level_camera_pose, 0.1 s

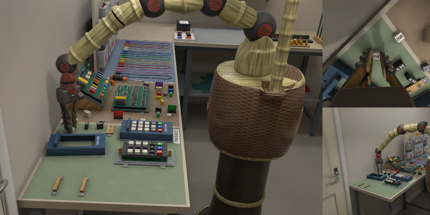R -351 768 1340, 0 100 0, 63 0 78, 17. Base. Camera 797, 2 44 90, 100 -5 0
R412692585500600500563500578017 B500500500

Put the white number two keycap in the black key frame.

R412686585500600500563500578008
